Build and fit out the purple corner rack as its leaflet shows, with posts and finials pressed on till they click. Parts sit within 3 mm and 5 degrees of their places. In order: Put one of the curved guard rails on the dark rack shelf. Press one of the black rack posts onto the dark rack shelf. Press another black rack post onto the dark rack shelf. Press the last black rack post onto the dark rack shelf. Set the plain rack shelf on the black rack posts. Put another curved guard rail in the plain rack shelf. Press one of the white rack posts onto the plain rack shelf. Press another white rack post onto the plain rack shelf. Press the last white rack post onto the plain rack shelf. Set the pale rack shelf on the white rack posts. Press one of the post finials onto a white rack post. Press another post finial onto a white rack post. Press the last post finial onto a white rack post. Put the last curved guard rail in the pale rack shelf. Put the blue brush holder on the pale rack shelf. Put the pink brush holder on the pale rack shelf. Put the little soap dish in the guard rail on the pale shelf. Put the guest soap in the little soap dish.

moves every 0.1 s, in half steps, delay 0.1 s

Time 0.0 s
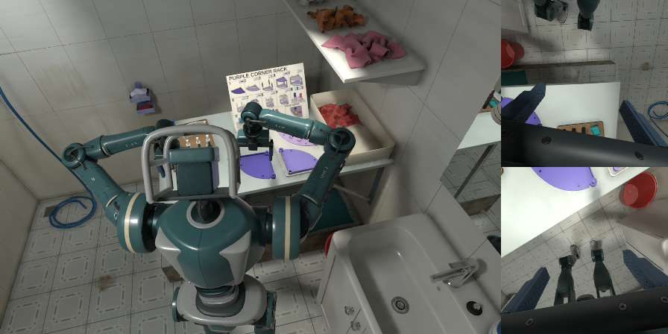C548 R492723462500600501600500492110e561681433 L423724442500600500400500508110e350684432

hold
R500504500 L500504500
R500516500e500516500 L500516500e500516500
R500532500e500532500 L500530500e500532500
R500544500e500544500 L500544500e500544500
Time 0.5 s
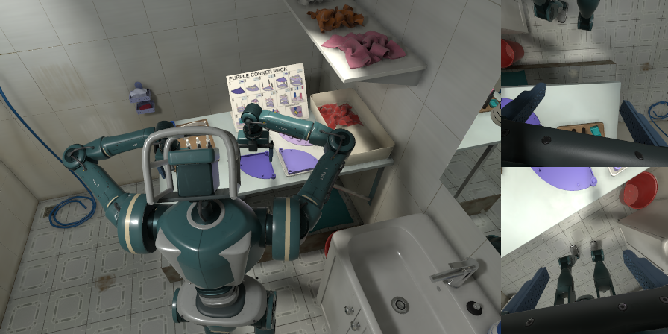C548 R492727461500600501600500492110e561685433 L423727442500600500400500508110e350687432

R500552500e501548502 L500552500e500548500
R500552500e501548502 L500554500e498548501
R500542500e500540500 L500542500e500540500
R500540500e500538500 L500538500e500538500
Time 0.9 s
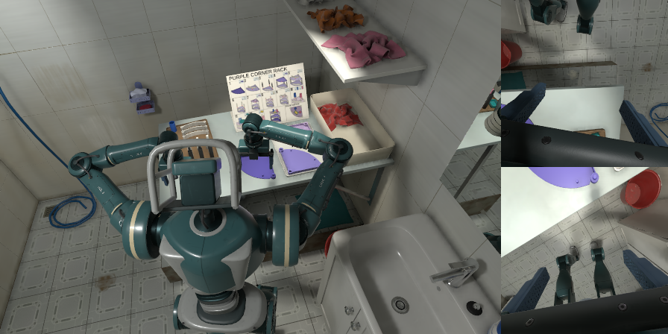C548 R492736462500600501600500492110e561692433 L423737442500600500400500508110e350695432

R500536500e500536500 L500536500e500536500
R500536500e500536500 L500536500e500536500
R500532500e500534500 L500534500e500536500
R500534500e500536500 L500534500e500536500
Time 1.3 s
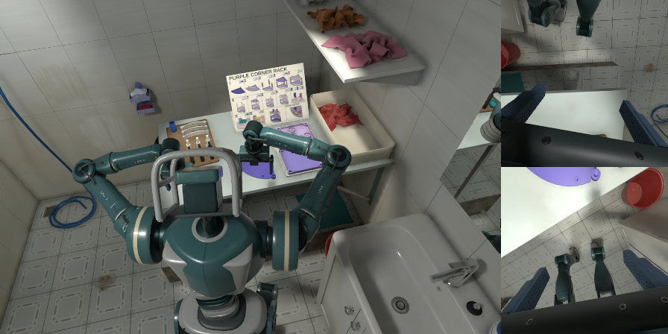C548 R492745462500600501600500492110e561702433 L423745442500600501400500508110e350705432

R500534500e500536500 L500534500e500536500
R500532500e499534498 L500532500e502534499
R500520500e499526498 L500520500e502526499
hold
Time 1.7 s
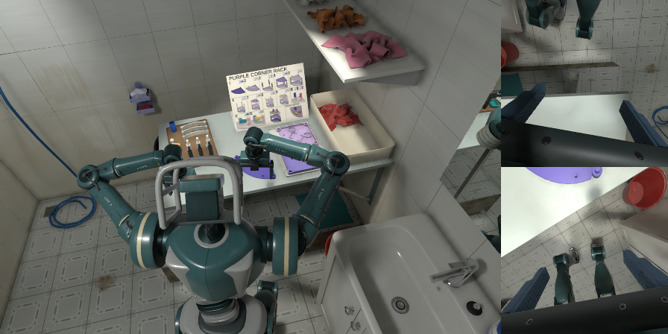C548 R492751462500600500600500492110e561709433 L423752442500600500400500508110e350712432

hold
hold
hold
hold
B501501497
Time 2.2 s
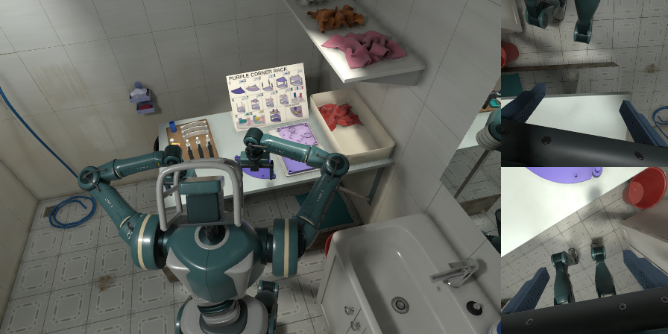C548 R492751462500600501600500492110e561709433 L423752442500600501400500508110e350712432

B504502489
B510504476
B515507462
B520510449
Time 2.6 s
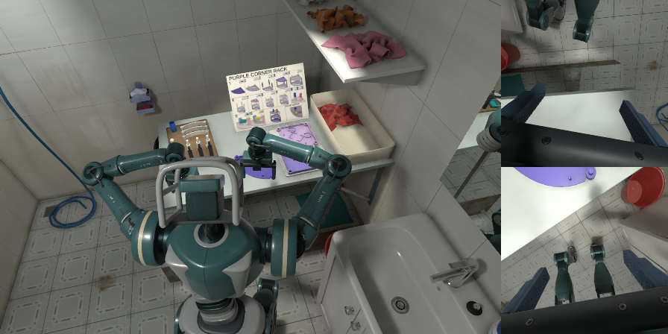C548 R497751463500600501599500486110e564709430 L427752448500600501401500515110e354712443

B524511439
B528512431
B529513427
B530513425
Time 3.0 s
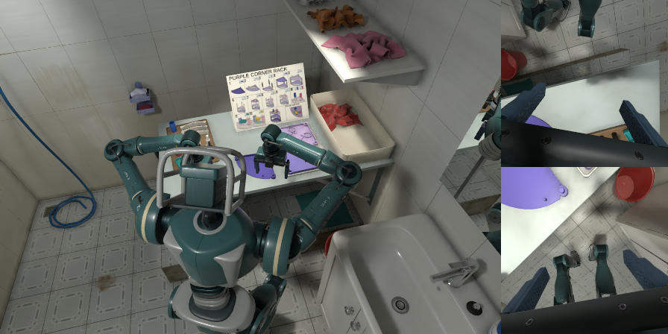C548 R513751466500600501594500467110e572709420 L441752465500600500406500534110e368712474

B530513424
B529512427
B526511433
B523510442
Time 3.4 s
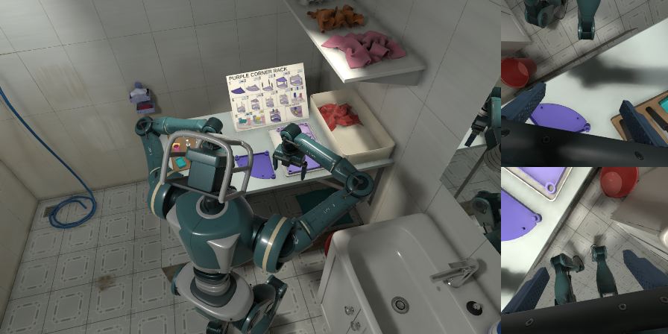C548 R528751466500600501586500449110e576709411 L457752479500600500414500551110e385712498

B519509453
B514507466
B508504479
B503501491
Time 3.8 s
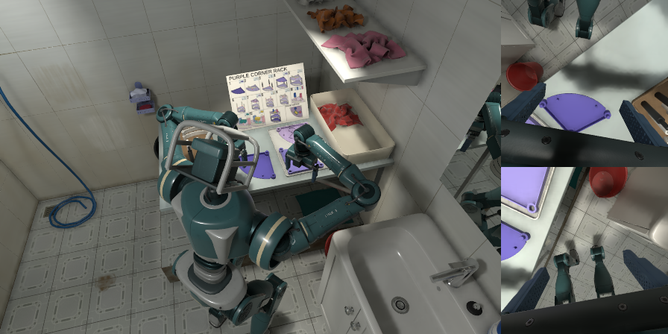C548 R539752464500600501578500438110e580709401 L470752486500600500422500562110e404712518

hold
hold
hold
hold
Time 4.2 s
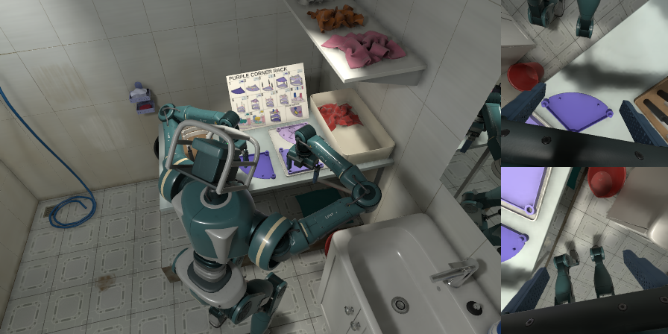C548 R539751463500600501578500438110e580709401 L470752486500600501422500562110e405712518

R503500498 L498500501500498500460
R511500484500504500500 L491500514500488500460
R525500469500508500500 L480502530500478500460
R537498453500510500500 L469504545500464500460
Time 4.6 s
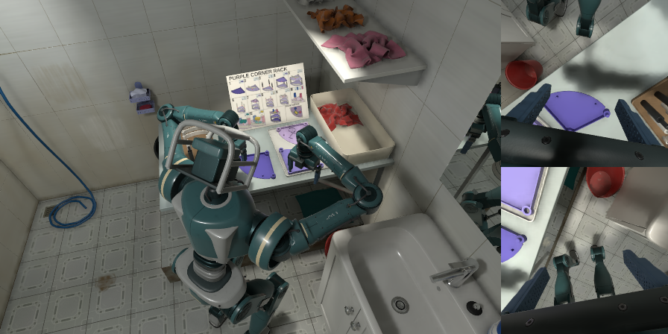C548 R541751460500600501576500435110e581710397 L468752489500600501417500556087e401713518

R546498441500514500500 L461504558500452500460
R550500436500516500500 L454504569500444500460
R549500439500514500500 L450504574500440500460
R541500448500512500500 L448504578500438500460
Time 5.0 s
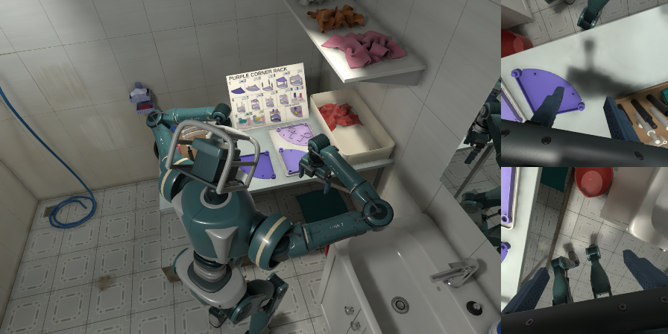C548 R552751447500600501569501428110e585713381 L459753503500600500402500519051e387718514

R530500460499510498500 L450504577500440500467
R518500477 L450504577500440500500
L448506578500438500500
L448506578501438502500
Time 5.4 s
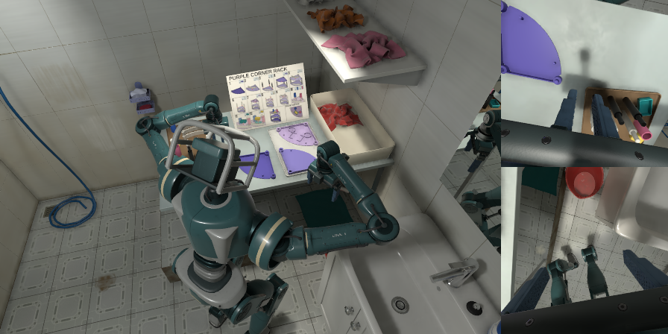C548 R556751442501600501566500425110e586714375 L449753518500600500402500480019e379721510

L450504577501440502500
L451504576500440500500
L450504577500438500500
L450506577500440500500
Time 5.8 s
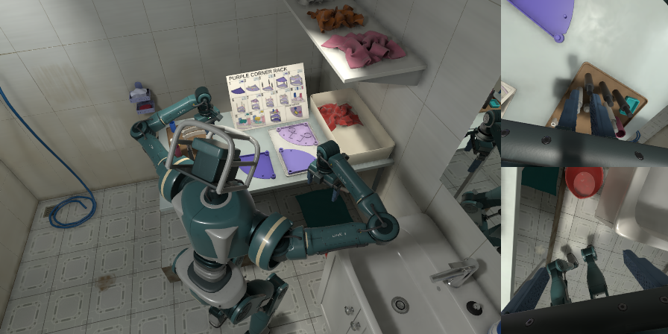C548 R556751442501600501566500425110e586714375 L437755536500600500425500434018e373724506

L450506577501440502500e496496495
L448508578501438502500
L451510576500440500500
L453524574500442500500
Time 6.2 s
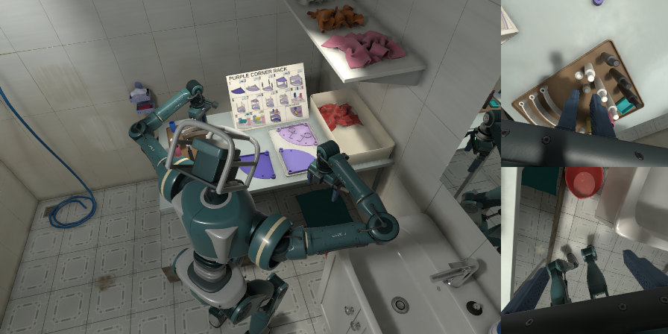C548 R556751442501600501566500425110e586714375 L426756553500600499461499408018e373724505

L455540573503444500500
L457558569503446500500
L460572564500450500500
L464574559500454500500
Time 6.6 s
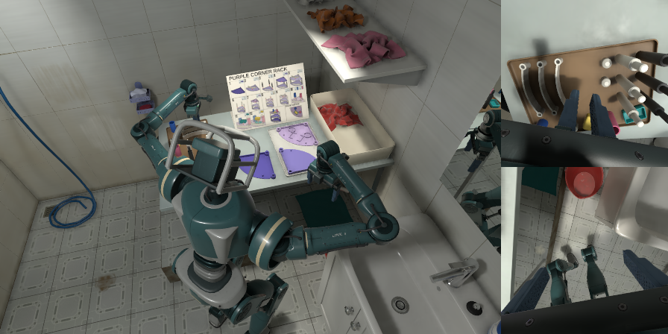C548 R556751442501600501566500425110e586714375 L416768567500600499501499400018e374725507

L468568554503458500500
L475556543503466500500
L482540533503476500500
L492520516502488499500
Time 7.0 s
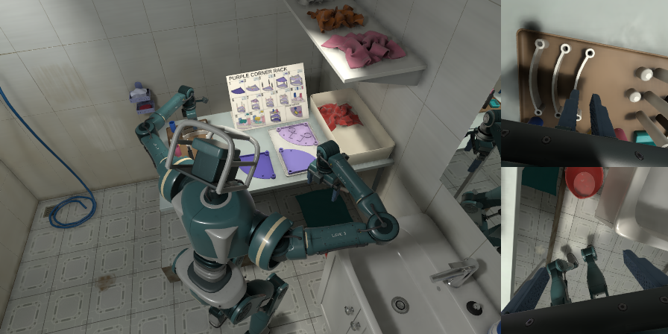C548 R556751442501600501566500425110e586714375 L410780576500600500526500403018e378727509

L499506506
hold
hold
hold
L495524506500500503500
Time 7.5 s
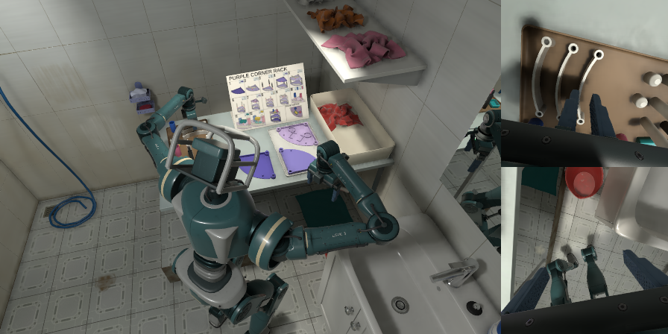C548 R556751442501600501566500425110e586714375 L410781577500600500528500404018e378727509

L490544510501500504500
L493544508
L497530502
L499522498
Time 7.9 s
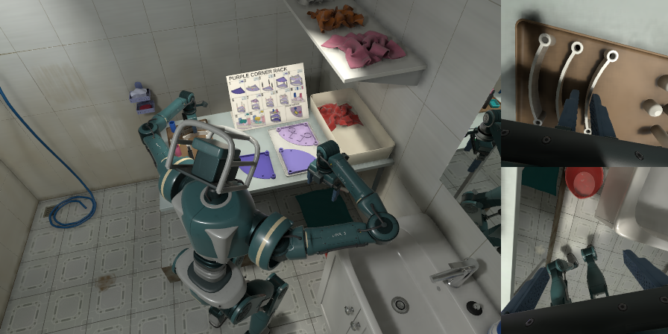C548 R556751442501600501566500425110e586714375 L409788579498600500528501404018e379729510

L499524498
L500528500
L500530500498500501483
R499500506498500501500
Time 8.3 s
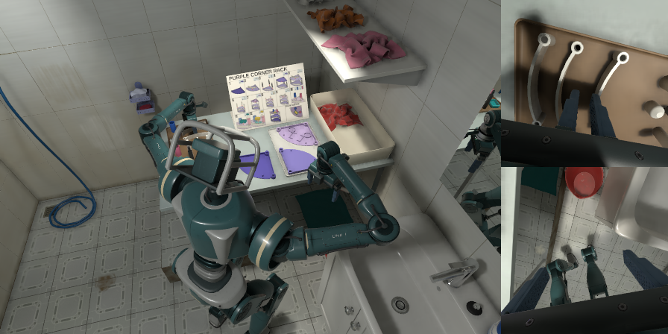C548 R556751441501600501566500425110e586714375 L409788578499600500528501404016e379729510

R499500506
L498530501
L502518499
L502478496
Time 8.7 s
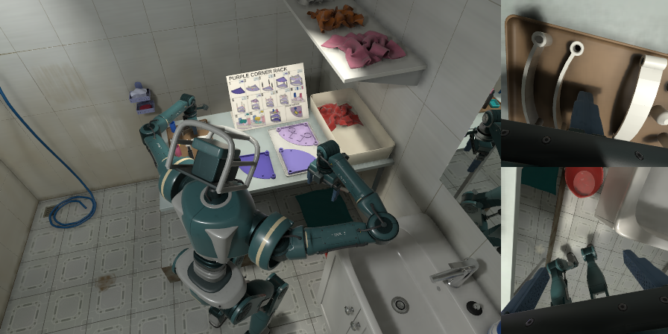C548 R556751442500600500566500425110e586714375 L409793579498600500528500404000e379730510

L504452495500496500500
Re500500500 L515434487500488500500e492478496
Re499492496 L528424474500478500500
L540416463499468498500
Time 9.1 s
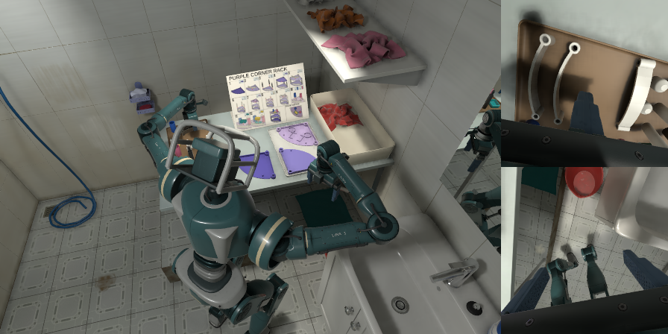C548 R556751442500600500566500425110e586713375 L412780575498600500536501407000e377726509

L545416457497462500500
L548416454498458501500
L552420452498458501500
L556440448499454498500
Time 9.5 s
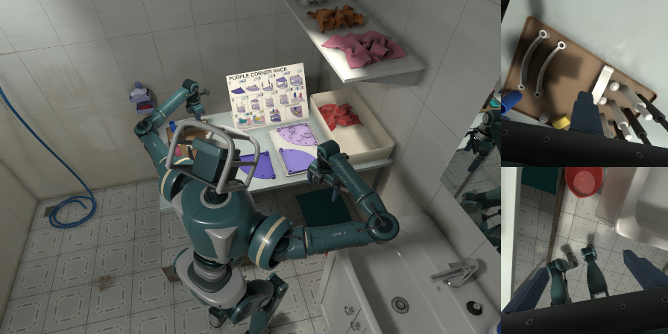C548 R556751442500600500566500425110e586713375 L421764567498600500559501419000e377724508

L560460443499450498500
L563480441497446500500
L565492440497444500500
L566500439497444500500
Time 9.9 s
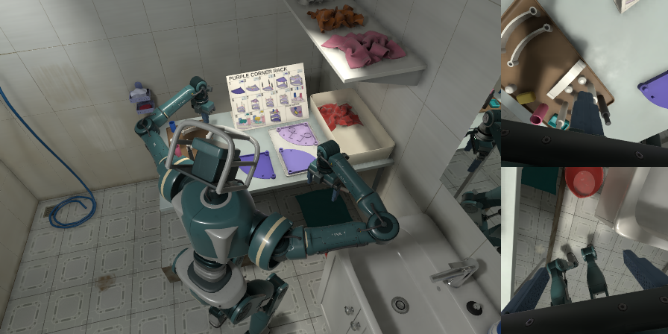C548 R556751442500600500566500425110e586713375 L435756554499600500587501451000e379722510

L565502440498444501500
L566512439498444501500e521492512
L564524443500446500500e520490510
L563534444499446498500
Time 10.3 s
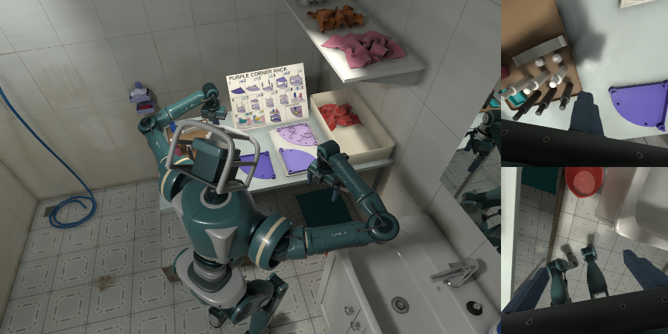C548 R556751442500600500566500425110e586713375 L449759541499600500599501489000e383721512

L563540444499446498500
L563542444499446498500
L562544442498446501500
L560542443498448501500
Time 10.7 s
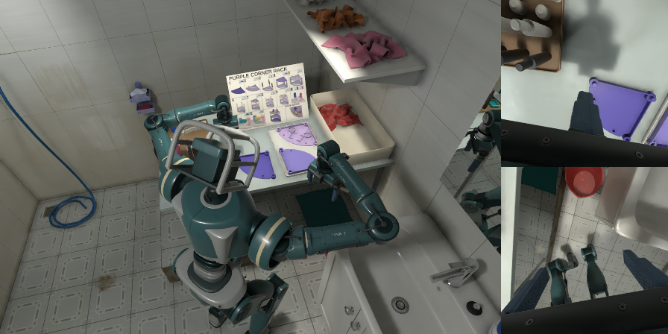C548 R556751442500600500566500425110e586713375 L461766530500600500597500524000e387721514

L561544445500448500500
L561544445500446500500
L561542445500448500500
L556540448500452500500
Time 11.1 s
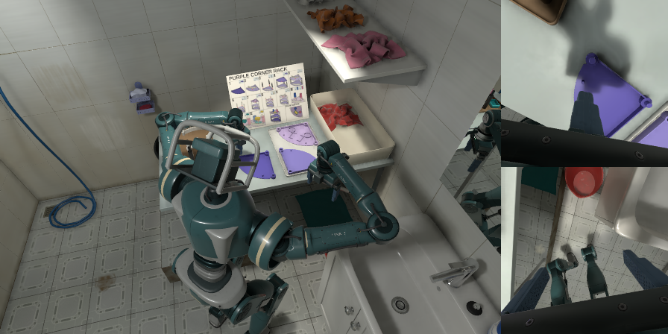C548 R556751442500600500566500425110e586713375 L476777516500600500579500562000e401723519

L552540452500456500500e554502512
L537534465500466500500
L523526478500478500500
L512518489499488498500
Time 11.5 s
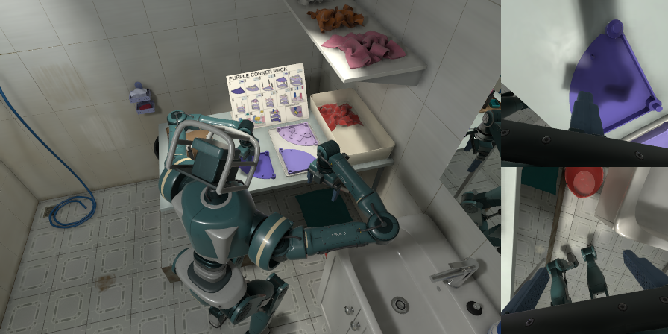C548 R556751442500600500566500425110e586713375 L484783509499600500562500579000e409723521

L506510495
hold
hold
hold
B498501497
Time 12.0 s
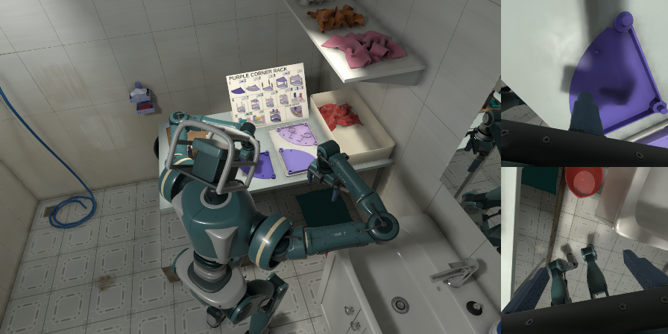C548 R556751442500600501566500425110e586713375 L485785508500600500559500581000e411724521

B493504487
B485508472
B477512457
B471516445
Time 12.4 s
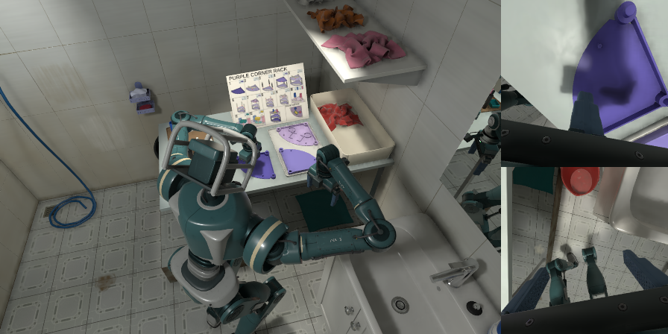C548 R554751435500600500562500421110e582713368 L487785504500600500563500577000e413724522

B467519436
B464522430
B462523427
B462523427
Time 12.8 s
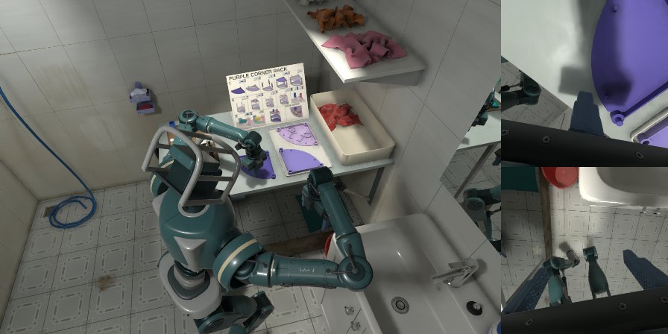C548 R543751410500600501546500411110e559713341 L490785491500600500577500564000e421724523

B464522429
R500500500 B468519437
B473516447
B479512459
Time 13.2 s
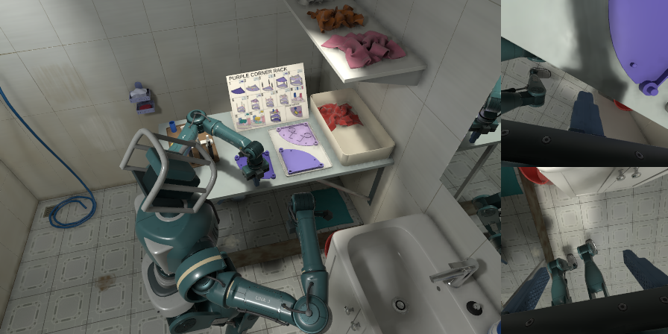C548 R525751385501600501525500403110e522713311 L492785476500600500589500545000e432724521

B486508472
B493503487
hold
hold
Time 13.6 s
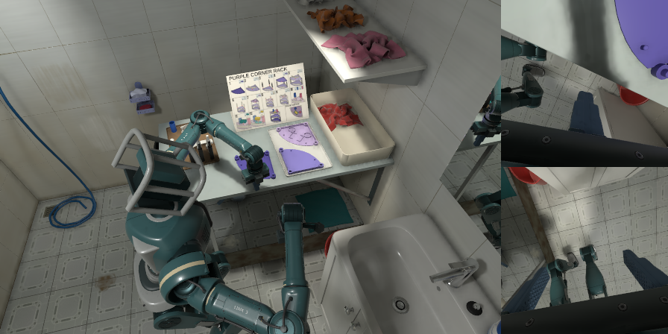C548 R520751380501600500520500402110e513713306 L492785472500600500591500541000e434724521

hold
hold
L489492516500494500518
L475484533500488500500
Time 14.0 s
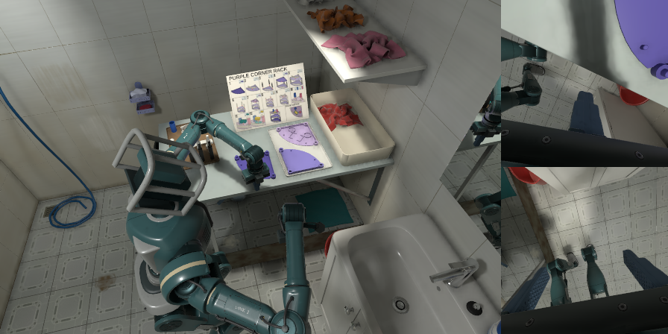C548 R520751380501600500520500402110e513713307 L492785472500600500591500541000e434724521

L459476552500482500500
L448470568500476500500
L441464578500472500500
L436462585500470500500
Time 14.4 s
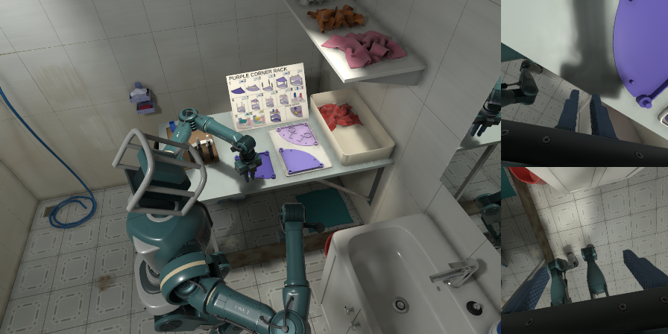C548 R520751380500600500520500402110e513713306 L481779487500600500582500557018e416724526

L435460587500470500500
L434460589498468501500
L435462587500468503500
L434460589501468502500
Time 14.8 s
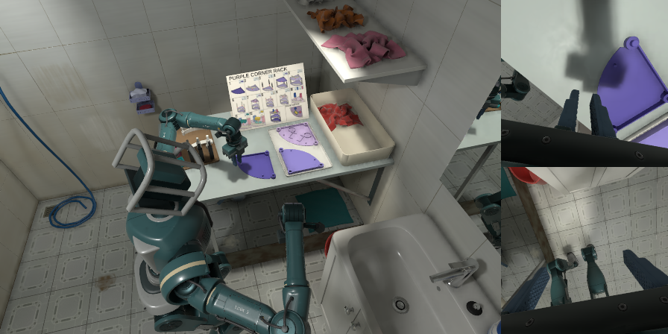C548 R520751380500600500520500402110e513713306 L467770506500600499567500574018e395725526

L432460587500470500500
L434460589500470500500
L435464587501470502500
L435466587501468502500
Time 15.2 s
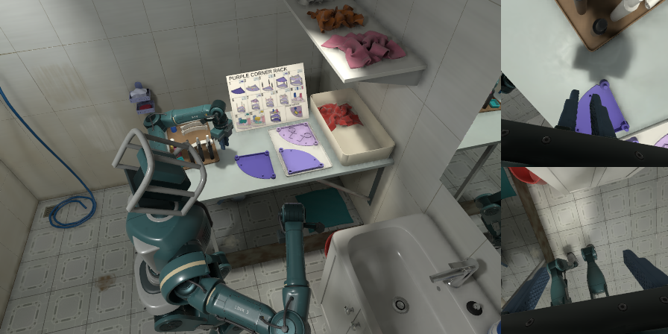C548 R520751380500600500520500402110e513713306 L453762525500600499549500587018e380727523

L433476591501468502500
L433490591500468500500
L431498595500466500500e469514485
L432502593501468502500e477514489
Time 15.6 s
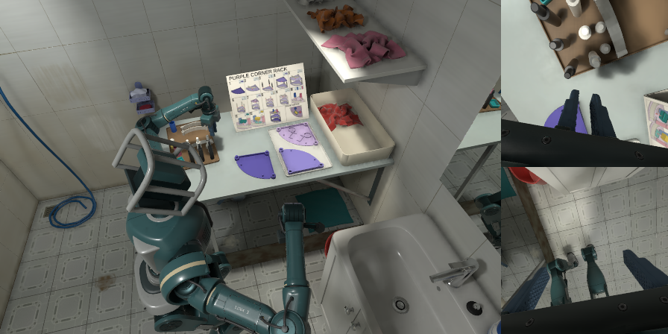C548 R520751380501600500520500402110e513713307 L438758544501600499526501597018e372730520

Re502502499 L433512591501468502500e483512490
L436524589501468502500
L438544588503468500500
L440562584503470500500
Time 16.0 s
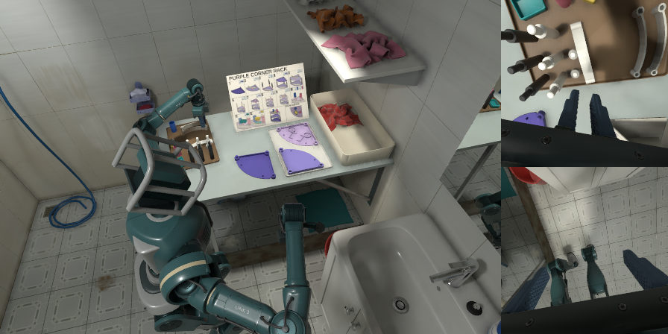C548 R520751380501600500520500402110e513713307 L424763563500600499502501600018e369731518

L442568583503472500500
L442566580501472502500
L446562575501474502500
L453558567503476500500
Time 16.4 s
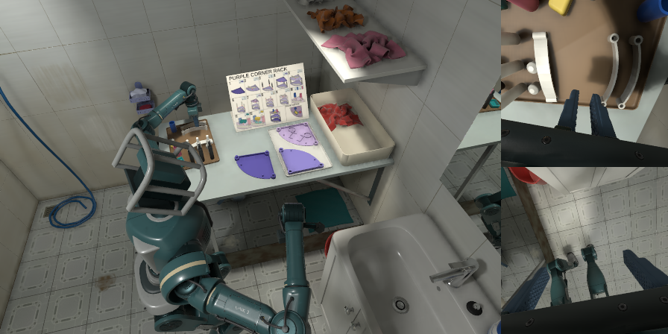C548 R520751380501600500520500402110e513713307 L411777580500600499482501598018e369731519

L466548552503482500500
L477536537503488500500
L490522520
hold
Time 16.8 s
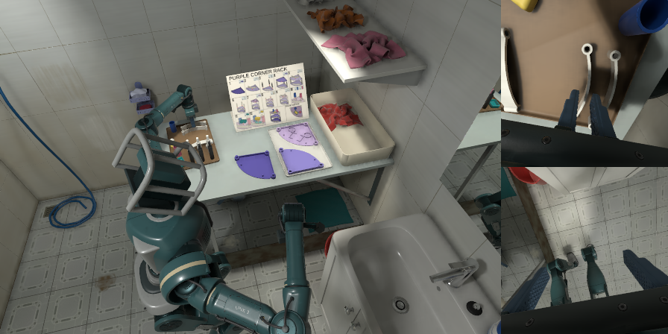C548 R520751380501600500520500402110e513713307 L406785588500600500473500596018e373730520

hold
L500500500500500500500
hold
hold
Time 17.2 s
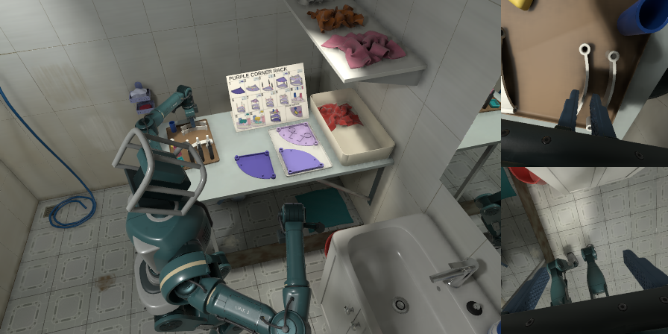C548 R520751380501600500520500402110e513713307 L406785588500600500473500596018e373730520

L501512502501500502500
L501526502500498503500
L501530502500498503500
L500524500
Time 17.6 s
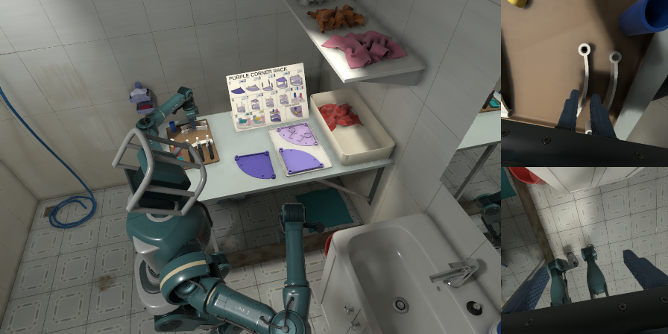C548 R520751380501600500520500402110e513713307 L406789588498600500472500596018e374730521

L500516500
L500510500502500499482
hold
L500502500500500500500
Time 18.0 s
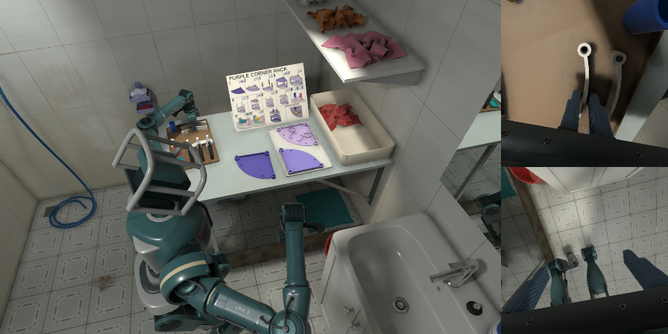C548 R520751380501600500520500402110e513713307 L406792588499600501472499596005e373730521

hold
L500496500
L500478497500502500500
L505454494500508500500
